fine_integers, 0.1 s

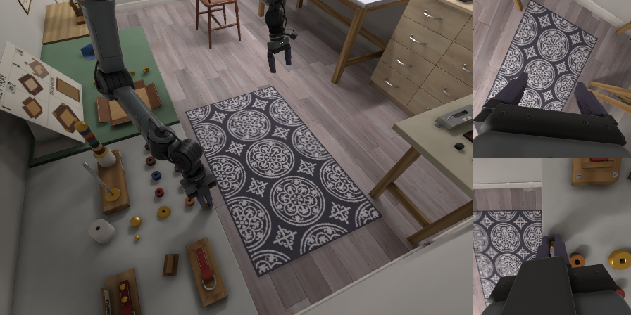R 323 -553 17, 22 -23 -95, -73 -68 0, 13. L 515 183 75, 27 -25 -93, -66 -75 2, 94. Camera 491 -874 741, -11 58 -80, 99 17 -2
32293,-55288,1748,27311,-11886,4489,1275,51472,18329,7456,27625,-10285,5154,9400

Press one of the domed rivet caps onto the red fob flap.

32296,-55287,2448,27249,-12001,4479,9,51471,18326,7456,27626,-10283,5154,9400
